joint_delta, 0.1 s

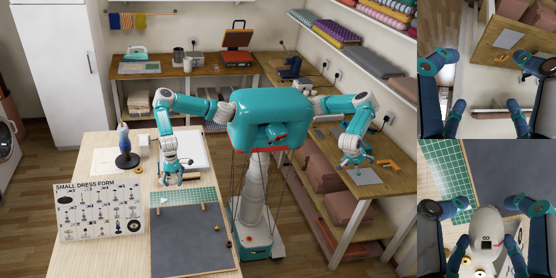R joints 83 113 -91 105 110 -76 63, 335 -554 237, 3 8 -100, 54 -84 -5, 63, tips 0 -37 123, 37 0 123, 0 39 124, -40 0 124. L joints 121 40 -110 74 -66 115 -71, 474 260 375, -23 59 -77, -48 -76 -44, 84, tips 0 48 123, 49 0 123, 0 -49 123, -49 0 123. Torso joints 457. Base. Camera 1383 -606 1257, -79 15 -60, 16 99 4

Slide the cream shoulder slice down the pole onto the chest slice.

R507585522520519435269485t500500500i500500499m500484496r517500496 L500501500501500499500501i500500500m500500500r500500500 B500500500
